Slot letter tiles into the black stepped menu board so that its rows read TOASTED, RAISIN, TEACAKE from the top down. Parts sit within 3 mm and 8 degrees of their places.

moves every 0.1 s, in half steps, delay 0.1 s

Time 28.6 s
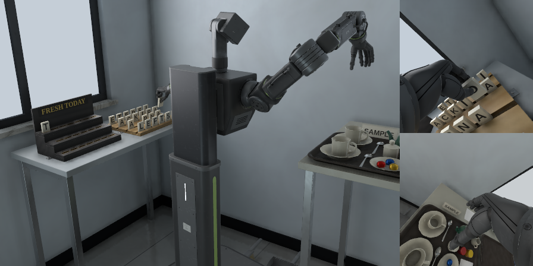C519 R651576659500600500570500571081t513490603i518589604m503590605r489590602l476588586e587556591 L436652856462588527572547448006t512470604i520452605m505452604r492466551l482466545e489661769

L385476404r500499498l500500498
L383480402
L383480402
L385480402
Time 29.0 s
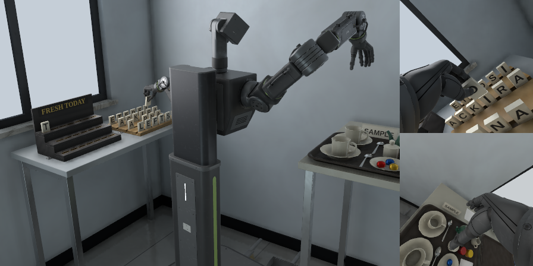C519 R651576659500600500570500571081t513490603i518589604m503590605r489590602l476588586e587556591 L419647842462588528572547448006t512470604i520452605m505452604r492466548l482466543e485664766

L385480402
L385478402498498502500r500499499l500499500
L385480404
L385478404496498504500e419496475
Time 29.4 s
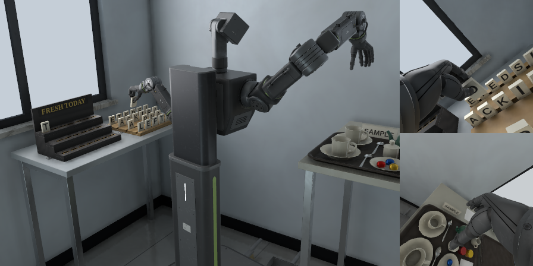C519 R651576659500600500570500571081t513490603i518589604m503590605r489590602l476588586e587556591 L401644826462588527572547448006t512470604i520452605m505452604r492465548l482466543e474665763

L385480404496498504500
L387480402494498504500
L387482400494498504500
L390484396494498504500
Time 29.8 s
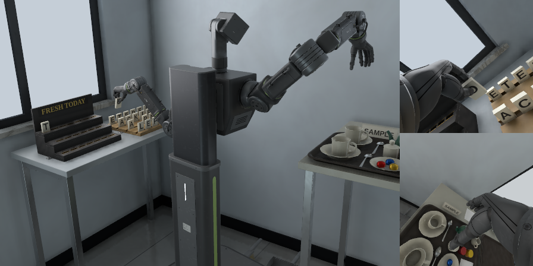C519 R651576659500600500570500571081t513490603i518589604m503590605r489590602l476588586e587556591 L382642811460588525571547448006t512470604i520452605m505452604r492465547l482465543e462664759

L396486393494498504500e427486456
L402492387494498504500e430488448
L406494383496498504500e434490446
L410496379496498504500
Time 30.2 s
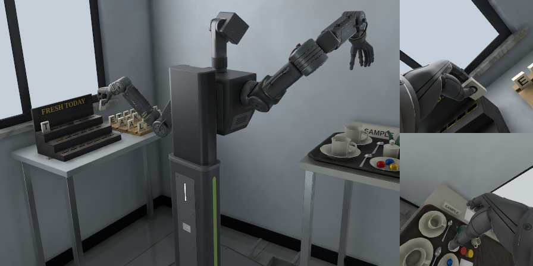C519 R651576659500600500570500571081t513490603i518589604m503590605r489590602l476588586e587556591 L365640795459588522571547447006t512470604i520452605m505452604r492465547l482465543e450662753

L412498379496498504500
L414500379496498504500e442484432
L414502379496498504500e439484398
L412502377496498504500e436480368
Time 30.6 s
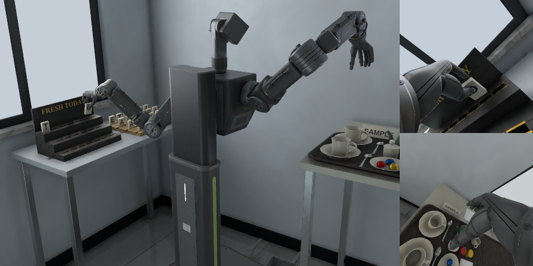C519 R651576659500600500570500571081t513490603i518589604m503590605r489590602l476588586e587556591 L351640776457588520570547446006t512470604i520452605m505452604r492465547l482465543e440659745

L412502375e439470350
L412502375e445458344
L414506377e453446349
L422510389e464442367
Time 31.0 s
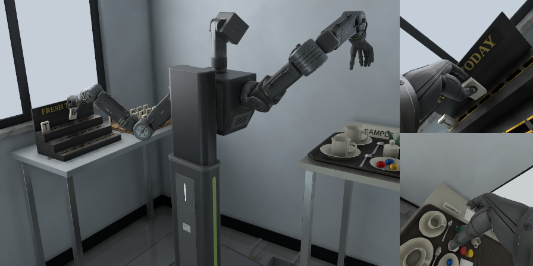C519 R651576658500600500570500571081t513490603i518589604m503590605r489590602l476588586e587556591 L336640757456588519569547445006t512470604i520452605m505452604r492465547l482465543e430655723

L433514404500498502500t501484494m500505498r500499500e475448399
L450514428e484460433
L466512451e491472458
L481508475e495484476
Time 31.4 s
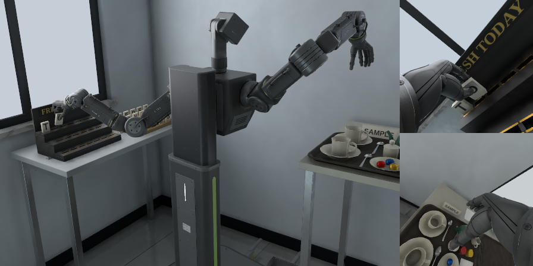C519 R651576658500600500570500571081t513490603i518589604m503590605r489590602l476588586e587556591 L325642740455588519569547445006t512470604i520453605m506451605r492464547l482465543e424647705

L492504488
hold
hold
hold
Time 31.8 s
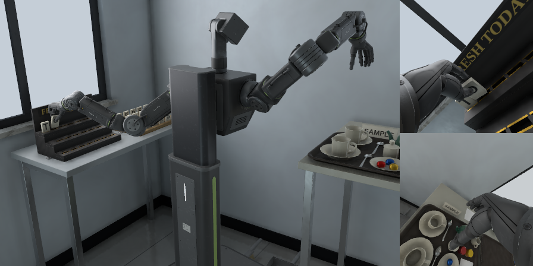C519 R651576658500600500570500571081t513490603i518589604m503590605r489590602l476588586e587556591 L322643737455587518570547446006t512470604i520453605m506451605r492464547l482465543e424645702

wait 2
L504500504
hold
L504500504
hold
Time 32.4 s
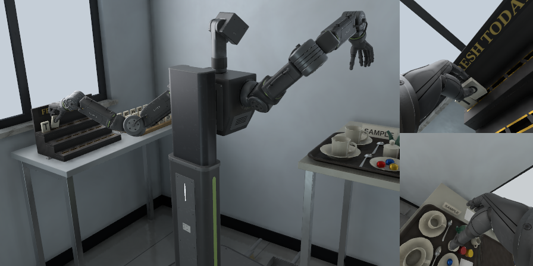C519 R651576658500600500570500571081t513490603i518589604m503590605r489590602l476588586e587556591 L322643737455587518570547446006t512470604i520453605m506451605r492464547l482465543e424645702

hold
L502498502
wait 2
L492500506500492500500
L484502511502486500500
L486506512502486500500
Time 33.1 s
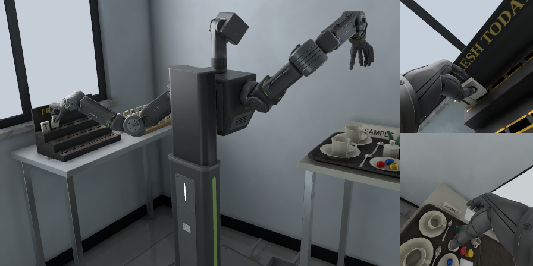C519 R651576658500600500570500571081t513490603i518589604m503590605r489590602l476588586e587556591 L322643737455587518570547446006t512470604i520453605m506451605r492464547l482465543e424645702

L496508508t503485494m499506497
L504510504
L510510502
L512510502
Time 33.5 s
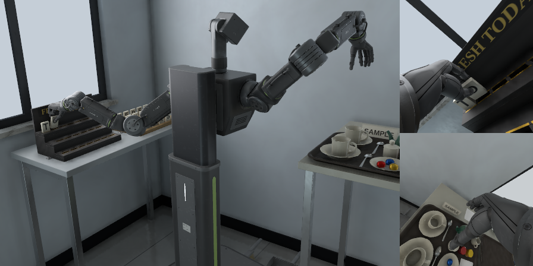C519 R651576658500600500570500571081t513490603i518589604m503590605r489590602l476588586e587556591 L321645739454587516573547451006t512470604i520453605m505451604r492464547l482465543e424646704

L510510502
L500512502504502494500
L490514500508502490500
L482516501512504486500
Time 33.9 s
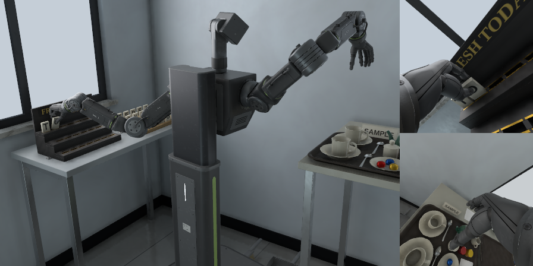C519 R651576658500600500570500571081t513490603i518589604m503590605r489590602l476588586e587556591 L322646739454587516573547451006t512470604i520453605m505452604r492464547l482465543e425647704

L480514501511504484500
L486510502510504488500
hold
hold
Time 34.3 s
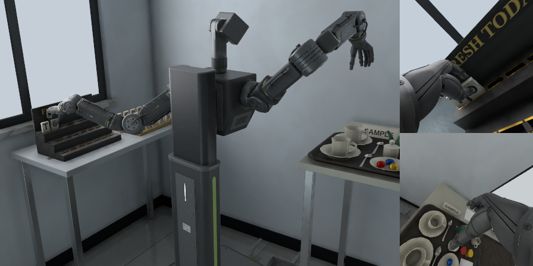C519 R651576658500600500570500571081t513490603i518589604m503590605r489590602l476588586e587556591 L320649739462590523576544452006t512470604i520452605m505451605r492464547l482465543e422643705

hold
L500500502
hold
Lt502489496i499506498m500505498
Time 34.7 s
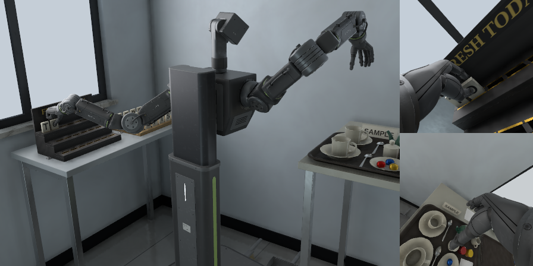C519 R651576658500600500570500571081t513490603i518589604m503590605r489590602l476588586e587556591 L319649739463590524576544453006t512470604i520452605m505451605r492464547l482465543e421643705

Lt501496499i500502499m500502499
L500498502t500501500i500499500m500499500
Lt500501500i500499500m500499500
Lt500502500i500498500m500498500
Lt500502500i500498500m500498500
L502496502t500505500i500494500m500495500r500501501l500501501
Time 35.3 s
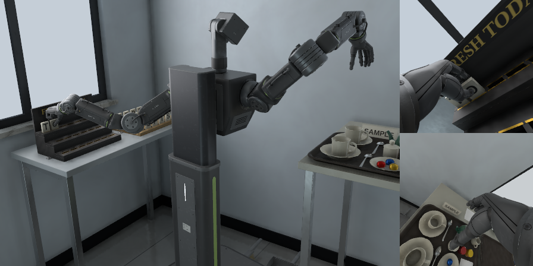C519 R651576658500600500570500571081t513490603i518589604m503590605r489590602l476588586e587556591 L319649739463590524576544453010t512472604i520451606m506449605r492464547l482465543e421643705

L506486508t501505500r500500503l500500502
L513474516t501503501r500501504l500501503
L529462539r500501502l501502504
L548456562r500502503l501502504
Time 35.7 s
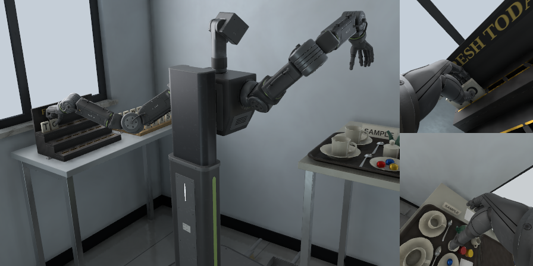C519 R651576658500600500570500571081t513490603i518589604m503590605r489590602l476588586e587556591 L320647740463590524576544453020t512477604i520445606m506444605r492464550l481465545e421643705

L567466588r500502503l500500502e521536527
L582482605l500500502e529548539
L590496617r500500502e536554547
L594504621502504502500e538554549
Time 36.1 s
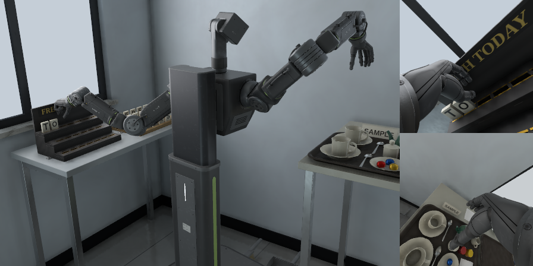C519 R651576658500600500570500571081t513490603i518589604m503590605r489590602l476588586e587556591 L329642751463590523576544453020t512477605i520444606m506444605r492467553l482467548e424647708

L596508623r500500501l500500501
L596510623502506502500r500500501
L596508623502506502500
L596510623502508502500
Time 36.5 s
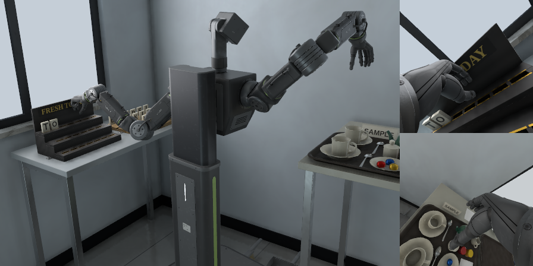C519 R651576658500600500570500571081t513490603i518589604m503590605r489590602l476588586e587556591 L343643770462589524575545452020t512477605i520444606m506444605r492467555l482467550e430655716

L598512621502508502500
L598516619
L600528611502506502500
L601544603
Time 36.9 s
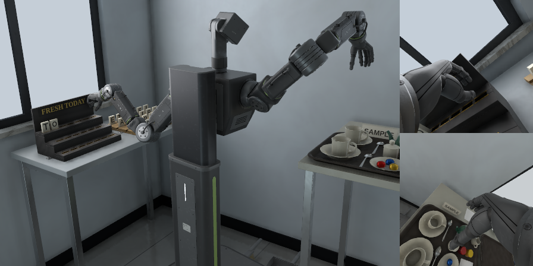C519 R651576658500600500570500571081t513490603i518589604m503590605r489590602l476588586e587556591 L359645790462589526573546450020t512477605i520444606m506444605r492467555l482467550e436661725

L601564589
L599578577
L588578569
L574568564
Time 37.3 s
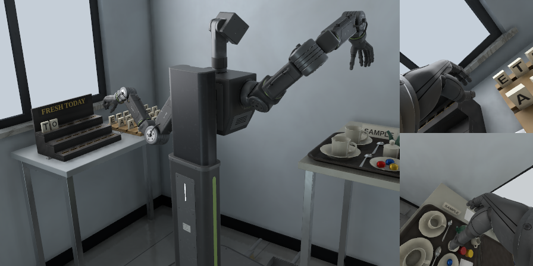C519 R651576659500600500570500571081t513490603i518589604m503590605r489590602l476588586e587556591 L375654805461588527572547449020t512477605i520444606m506444605r492467555l482467550e446667731

L556550552
L537532539
L521518523
hold
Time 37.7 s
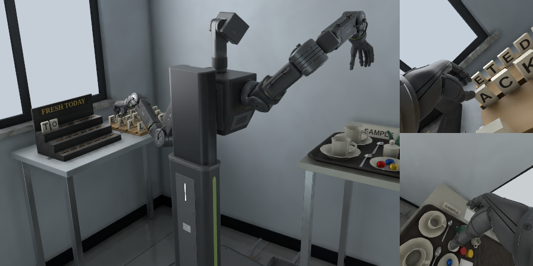C519 R651576659500600500570500571081t513490603i518589604m503590605r489590602l476588586e587556591 L385663813461588528572547449020t512477605i520444606m506444605r492467555l482467550e454671734

hold
hold
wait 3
L498500496
hold
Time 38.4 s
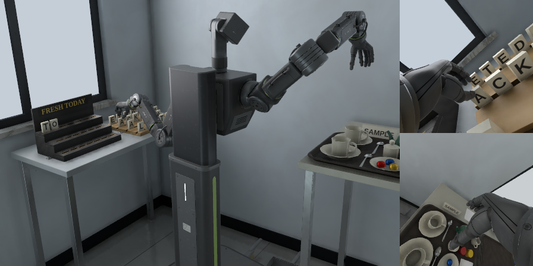C519 R651576659500600500570500571081t513490603i518589604m503590605r489590602l476588586e587556591 L386664815462588528572547449020t512477605i520444606m506444605r492467555l482467550e455671735

hold
L498500498
hold
hold
L498512500
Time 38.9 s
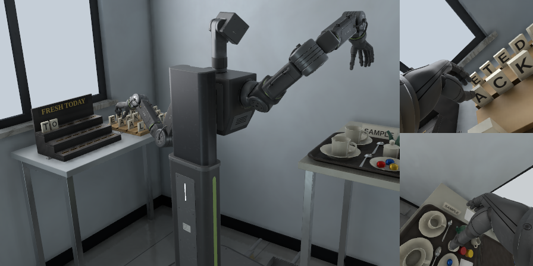C519 R651576659500600500570500571081t513490603i518589604m503590605r489590602l476588586e587556591 L386664814462588528572547449020t512477605i520444606m506444605r492467555l482467550e455671735

L498524500t500496500i500504500m500503500
L500536500t500494500i500506500m500505500
L500538500t500494500i500506500m500505500
L500530500t500494500i499506500m500505500
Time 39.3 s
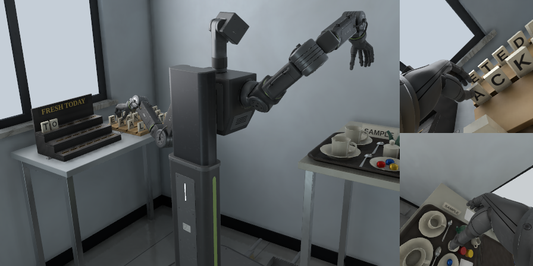C519 R651576659500600500570500571081t513490603i518589604m503590605r489590602l476588586e587556591 L385667814462588528572547449015t513474605i520447606m506446605r492467555l482467550e456672734

L500520500t500499500i499505500m500505500
Lt500497499i499503499m500501500
Lt501491497i499505498m499503498
L498504500t502484494i499507497m499505497r500500498l501500498
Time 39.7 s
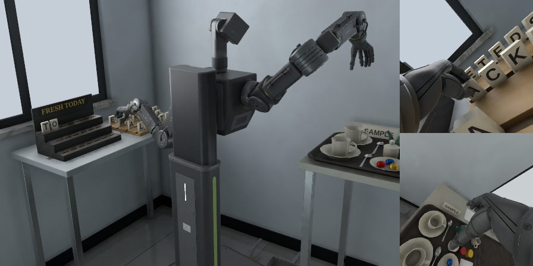C519 R651576658500600500570500571081t513490603i518589604m503590605r489590602l476588586e587556591 L386671814462588528572547449009t512472605i520451606m506450606r492467555l482467550e458672733

L498500500t502482493i498509496m499507496
L498488500r500500497
L498470500t502485494l501500498
L498438500m500507497r500500498
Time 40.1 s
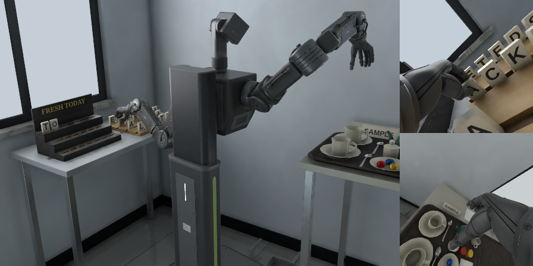C519 R651576658500600500570500571081t513490603i518589604m503590605r489590602l476588586e587556591 L386671814462588528572547449006t512469604i519451605m505450605r492467553l483467548e458672733

L496408496r500500498l500500498
L481388481e445472518
L463380463r500500498l500500498e432464510
L442390440
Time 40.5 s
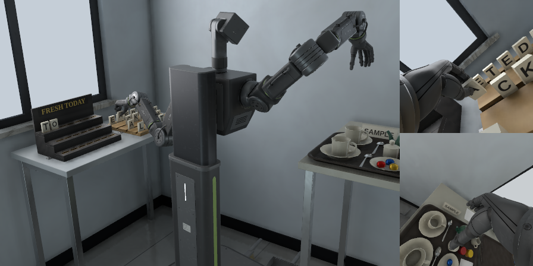C519 R651576659500600500570500571081t513490603i518589604m503590605r489590602l476588586e587556591 L385659814462588528572547449006t512470604i519452605m505451604r492467551l482467546e453670736

L423410423
L411432407498500502500i499508497r499499498l500499499
L407450397496498504500
L406468389494498504500
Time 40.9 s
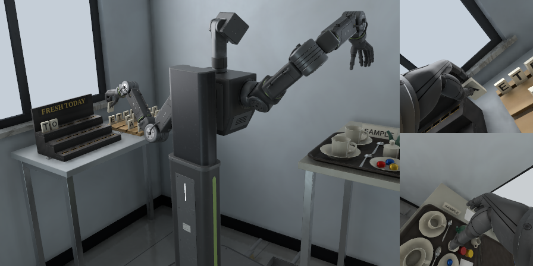C519 R651576659500600500570500571081t513490603i518589604m503590605r489590602l476588586e587556591 L374643803462588528572547448006t512470604i519452605m505451605r492467549l482467544e442664734

L408480383492498506500
L408490381490496506500t501485494r500499499l500499499
L410496379490496508500
L410500379490496508500
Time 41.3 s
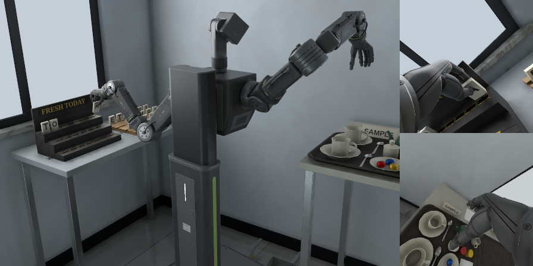C519 R651576658500600500570500571081t513490603i518589604m503590605r489590602l476588586e587556591 L359640785460588524571547447006t512470604i519452605m505451605r492466548l482466544e435660726

L410502379492496506500
L410506379494498506500
L410510381496498504500r500499500
L418514393
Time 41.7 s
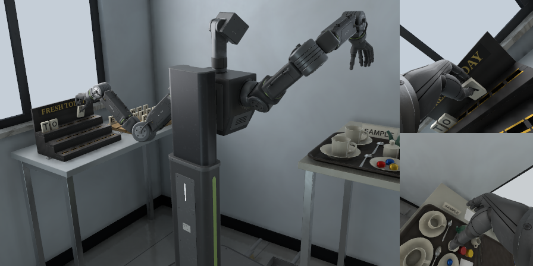C519 R651576658500600500570500571081t513490603i518589604m503590605r489590602l476588586e587556591 L344640766456588519570547446006t512470604i519452605m505451605r492465547l482465543e431656716

L431516408
L450514432
L466512453
L481508473
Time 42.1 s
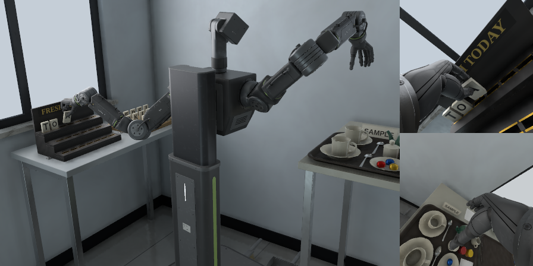C519 R651576658500600500570500571081t513490603i518589604m503590605r489590602l476588586e587556591 L332642750456588519570547446006t512470604i519452605m505451605r492464547l482465543e427651708

hold
hold
hold
hold
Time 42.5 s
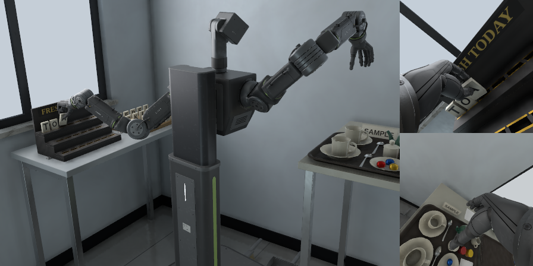C519 R651576658500600500570500571081t513490603i518589604m503590605r489590602l476588586e587556591 L329643747455588518570547446006t512470604i519452605m505451605r492464547l482465543e427650706

hold
hold
L502498504
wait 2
L502500504
hold
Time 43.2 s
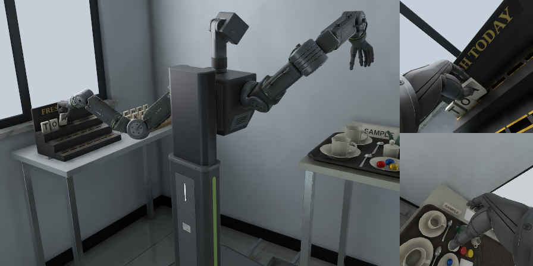C519 R651576658500600500570500571081t513490603i518589604m503590605r489590602l476588586e587556591 L330643747455588518570547446006t512470604i519452605m505451605r492464547l482465543e427650707

L502500502
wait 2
L492500506500496500500
L486502512500492500500
L488504512
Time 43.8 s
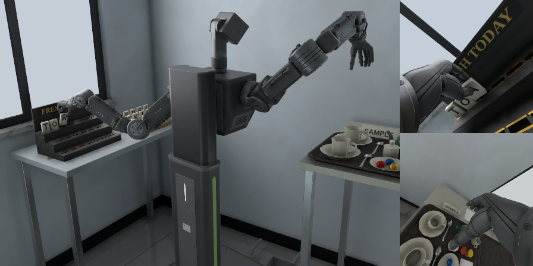C519 R651576658500600500570500571081t513490603i518589604m503590605r489590602l476588586e587556591 L329643747455588518570547446006t512470604i519452605m505451605r492464547l482465543e427650707

L498506508500494500500
L506508504
L510510502
L510510502
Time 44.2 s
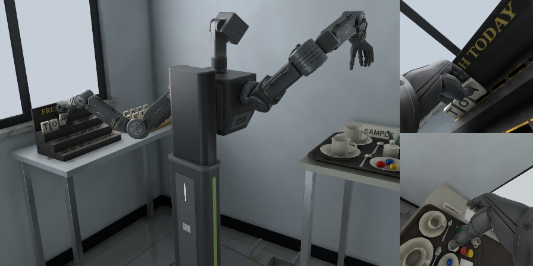C519 R651576658500600500570500571081t513490603i518589604m503590605r489590602l476588586e587556591 L328645748455588517572547449006t512470604i519452605m505451605r492464547l482465543e427651709

L508512502
L500514502504502496500
L490514500510504490500
L482514501514504486500
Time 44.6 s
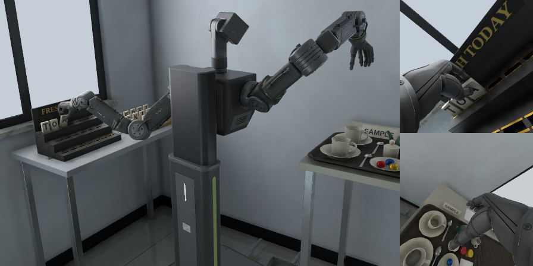C519 R651576658500600500570500571081t513490603i518589604m503590605r489590602l476588586e587556591 L329646749455588517572547449006t512469604i519452605m505451605r492464547l482465543e428652708

L480512501513504484500
L484510501
hold
hold
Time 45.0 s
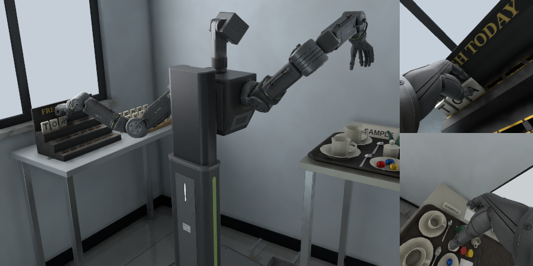C519 R651576658500600500570500571081t513490603i518589604m503590605r489590602l476588586e587556591 L327649749463590524575544451006t511470604i519452605m505451605r492464547l482465543e425649709

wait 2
Lt502489496i499506498m500506497
Lt501496499i500502499m500502499
L500500502t500501500i500499500m500499500
Lt500501500i500499500m500499500
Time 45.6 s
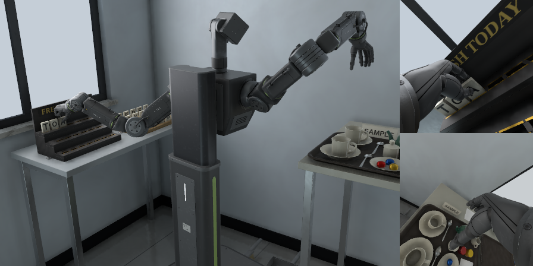C519 R651576658500600500570500571081t513490603i518589604m503590605r489590602l476588586e587556591 L326649749463590524575544451006t512470604i520451605m505450605r492464547l482465543e425648709

L500498502t500502500i500498500m500498500
L502496504t500502500i500498500m500498500
L504486508t500505500i500495500m500495500r500500501l500501501
L511476516t501505500m500496500r500502503l500500502
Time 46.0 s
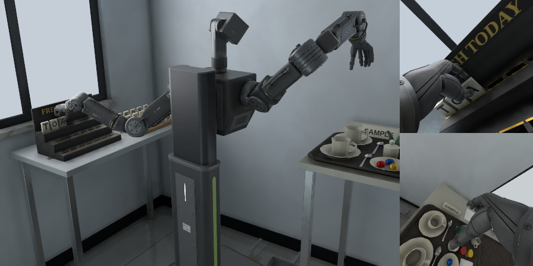C519 R651576658500600500570500571081t513490603i518589604m503590605r489590602l476588586e587556591 L326649749463590524575544451012t511472604i520449605m505448605r492464547l482465543e425648709

L525462535r500501505l500501503
L542456557r500501503l501502503
L561466582i500499500r500500502l501501504
L575482600r500500502
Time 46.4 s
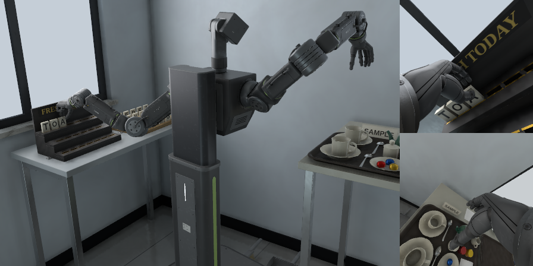C519 R651576658500600500570500571081t513490603i518589604m503590605r489590602l476588586e587556591 L329644753463590524575544451020t512477604i520444605m505444605r492466551l482466546e425649710

L584498611l500500503
L588506615r500500502
L590508617502502500500r500500502
L590510617
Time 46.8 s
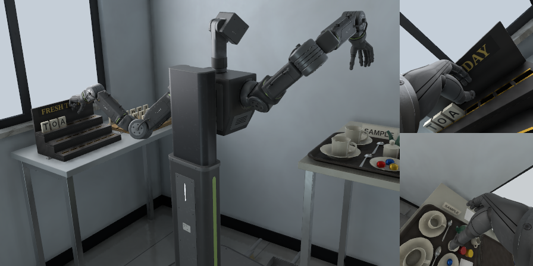C519 R651576658500600500570500571081t513490603i518589604m503590605r489590602l476588586e587556591 L342642769463590524575544451021t512477604i520444605m505444605r492466553l482467550e428654716

L590510617502504500500
L588510617r500500501
L586512619
L584514619502504502500
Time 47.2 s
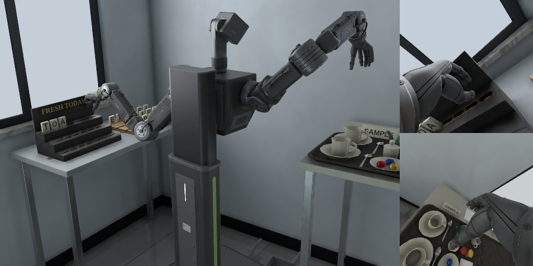C519 R651576658500600500570500571081t513490603i518589604m503590605r489590602l476588586e587556591 L356644788463590525574545450021t512477604i520444605m505444605r492466555l482467550e434659725

L580518621
L576520624
L572524626502504502500
L568526628
